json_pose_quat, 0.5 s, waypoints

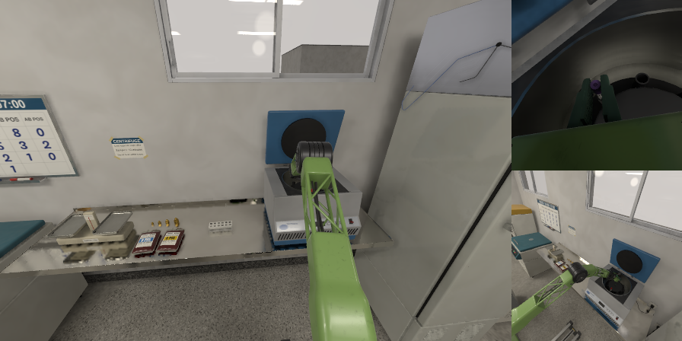R 1194 -413 313, 66 -53 -53, -63 -78 0, 15. Base. Camera 30 177 951, 89 -18 -43, -20 -98 0
{"arm": {"position": [1.194, -0.413, 0.313], "rotation": [0.161, 0.825, -0.293, 0.456], "gripper": 0.015}, "base": [0.000, 0.000, 0.000]}

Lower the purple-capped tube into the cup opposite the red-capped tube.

{"arm": {"position": [1.194, -0.413, 0.307], "gripper": 0.030}}
